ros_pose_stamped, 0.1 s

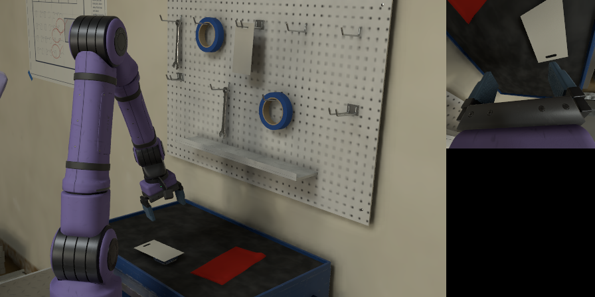R 606 131 145, 31 0 -95, -94 16 -30, 94. Camera -323 -1103 741, 66 71 -26, 74 -68 3
pose: {position: {x: 0.6056, y: 0.1314, z: 0.1454}, orientation: {x: -0.640, y: 0.752, z: -0.102, w: 0.117}}
gripper: {position: 0.0940}

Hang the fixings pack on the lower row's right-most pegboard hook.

pose: {position: {x: 0.5897, y: 0.1359, z: 0.1128}, orientation: {x: -0.689, y: 0.719, z: -0.062, w: 0.062}}
